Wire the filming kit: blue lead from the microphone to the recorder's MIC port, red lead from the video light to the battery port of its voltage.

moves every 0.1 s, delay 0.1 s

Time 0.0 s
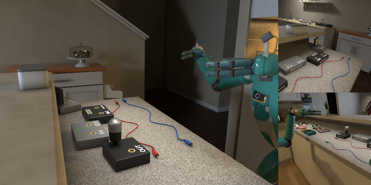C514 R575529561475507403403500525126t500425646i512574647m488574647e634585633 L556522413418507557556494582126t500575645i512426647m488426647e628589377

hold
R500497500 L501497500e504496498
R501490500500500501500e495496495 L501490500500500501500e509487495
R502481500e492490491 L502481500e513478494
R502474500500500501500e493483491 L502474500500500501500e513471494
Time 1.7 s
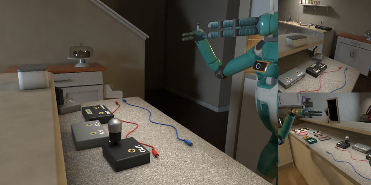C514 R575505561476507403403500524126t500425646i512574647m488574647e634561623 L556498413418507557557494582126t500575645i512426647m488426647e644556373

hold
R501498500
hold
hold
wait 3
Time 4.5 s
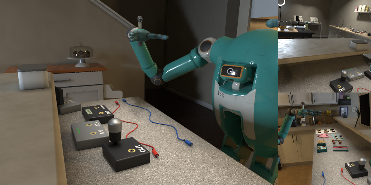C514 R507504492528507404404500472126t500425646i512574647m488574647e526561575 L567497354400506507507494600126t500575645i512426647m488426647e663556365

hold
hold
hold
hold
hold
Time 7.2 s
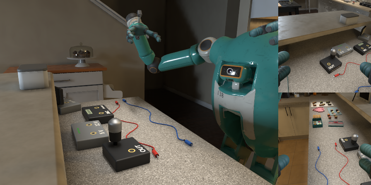C514 R503506498522541411403496474098t500441646i512556647m488556647e521545582 L560501367410539521522498598098t500559646i512444647m488444647e661538359

R492510514523503508500t500506500i500489499m500489499 L486521528492511480500t500494500i500511499m500511499
R492511514523503508500t500507500i500488494m500488494e499463509 L486522527492511481500t500493499i500511494m500511494
R491514514523503508500t500508500i500488489m500488489e503460512 L486524527491512481500t500492500i500512490m500512490
R491516514523502507500t500509499i500487485m500487485e505461511 L487526526491512482500t500491499i500513485m500513485
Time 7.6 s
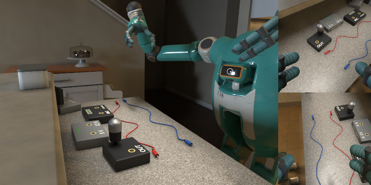C514 R499511505511571430403493477076t500448646i512541644m488541644e520529586 L554511380430566527538502593076t500552646i512458644m488458644e654521356

R491517514523502507500t500509495i500489489m500489489e506463508 L487526526491511483500t500491496i500511489m500511489
R490520515522502507500t500509492i500490494m500490494e506467505 L486528526490511483500t500491492i500510493m500510493
R490522516521501506500t500509488i500490498m500490498e505473503 L486529526490512484500t500491489i500510498m500510498
R489526517521501505500t500512488i500495500m500495500e502482500 L487530525490512485500t500488487i500506499m500506499
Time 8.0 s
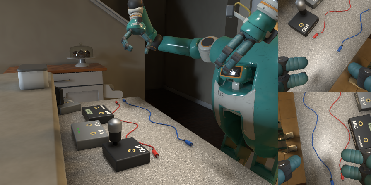C514 R495520512501591458403491478050t500460640i512527631m488527631e523513590 L549524391455586526554503584051t500540640i512472631m488472631e636517355

R489528517520500505500t500510492i500495500m500495500e500489498 L487530523489511486500t500490491i500505500m500505500
R489530517518499505500t500508496e501493499 L488530523489512487500t500492495e463495511
R489534518517498504500t500506499e501496500 L489531524490512488500t500494499i500502500m500502500e468488511
R488537519515497503500t500505500e501498501 L489532522489512488500t500494500e469489513
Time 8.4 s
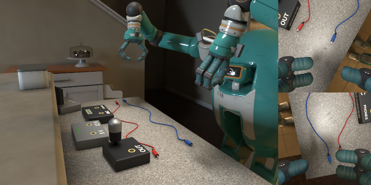C514 R490533521495599486404492475033t500472630i512522631m488522631e523507589 L544537401478596517569503573033t500529629i512478631m488478631e617517359

R488539519513496501500t500504500e500504501 L489534521489512489500e467492515
R488539518511496501500t500505498i500498499m500498499 L489533521489512490500t500494499i500503499m500502499e468490517
R489543517510495500500t500503500i500500499m500500499 L490536521489512490500t500498500i500501500m500501500e468491519
R490542516508494500500t500502499i500498499m500498499 L491536519488513491500t500498499i500503499m500503499e467497521
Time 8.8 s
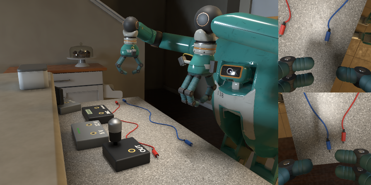C514 R484551529494600506405496468026t500477629i512520630m488520630e523508590 L540552411497600502581501558026t500522629i512480630m488479630e603512366

R491543514506495499500t500500501i500501500m500501500 L492537518489512492500t500501500i500499500m500499500e469500522
R494543511504496499500i500501501m500501501 L493540515492509494500e476504518
R495539509503498500500 L494538512495505497500e483509514
R498529505 L497530507498502499500
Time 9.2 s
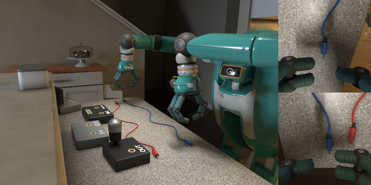C514 R481569535494599514408500461025t500478630i512521630m488521630e523514591 L537569417507599487589500545026t500522629i512480630m488479630e590512375

R499518502 L499520503
R500508500 L500509501
hold
Lt500499500
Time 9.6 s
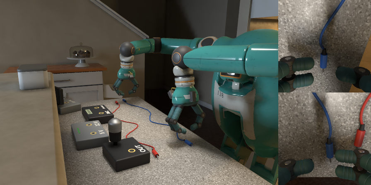C514 R480576536494599515408500461026t500478630i512521631m488521631e523517591 L536576419507599486590500544027t500523629i512479630m488479630e588516377

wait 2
R498501499500499500500
R497502498499497500500
R496503497499497500500
R496503497500498500500
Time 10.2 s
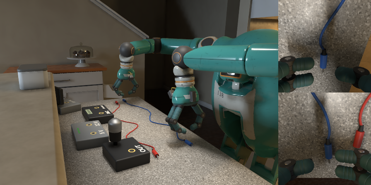C514 R480577536494599514409500459026t500478630i512521631m488521631e523517591 L536576419507599486590500544026t500522629i512479630m488479630e588516377

R497504498500498500500
R499505499
R500506500
R500505500
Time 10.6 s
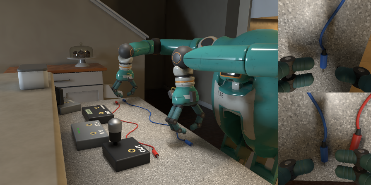C514 R478578535493599514410500457026t500478630i512521631m488521631e522519590 L536576419507599486590500544026t500522629i512479630m488479630e588516377

R500505500
R500506500
R500506500
R500506500
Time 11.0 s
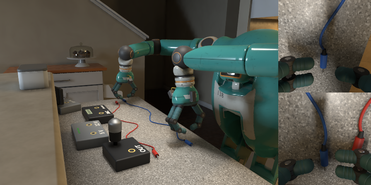C514 R478581535494599514410500457026t500478630i512521631m488521631e522520590 L536576419507599486590500544026t500522629i512479630m488479630e588516377

R500506500
R500506500
R500505500
R500504500
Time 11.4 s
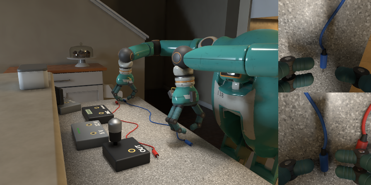C514 R478583535493599514410500457026t500478630i512521631m488521631e522521590 L536576419507599486590500544026t500522629i512479630m488479630e588516377

R500503500
R500503500
R500504500
R500500500
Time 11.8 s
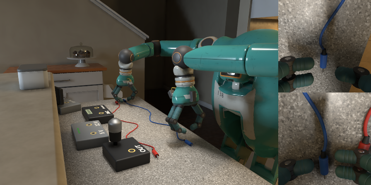C514 R478585535493599514410500457026t500478630i512521631m488521631e522521590 L536576419507599486590500544026t500522629i512479630m488479630e588516377

hold
hold
hold
hold
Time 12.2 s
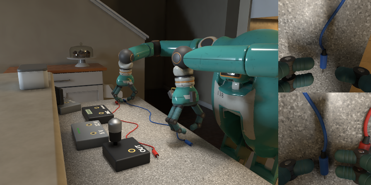C514 R478585535493599514410500457026t500478630i512521631m488521631e522521590 L536576419507599486590500544026t500522629i512479630m488479630e588516377

Ri500501500
hold
hold
R500501501
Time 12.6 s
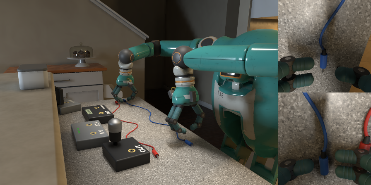C514 R478585535493599514410500457026t500478630i512521631m488521631e522521590 L536576419507599486590500544026t500522629i512479630m488479630e588516377

hold
hold
hold
hold
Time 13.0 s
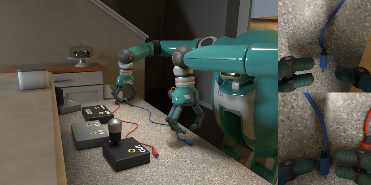C514 R478585535493599514410500457026t500478630i512521630m488521631e522521590 L536576419507599486590500544026t500522629i512479630m488479630e588516377

R501500500
R503500501
R504501502
R503501502
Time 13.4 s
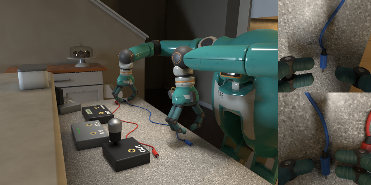C514 R479585535493599514410500457026t500478630i512521630m488521631e523521590 L536576419507599486590500544026t500522629i512479630m488479630e588516377

R502502501
R500502500
R500503500
R500503500
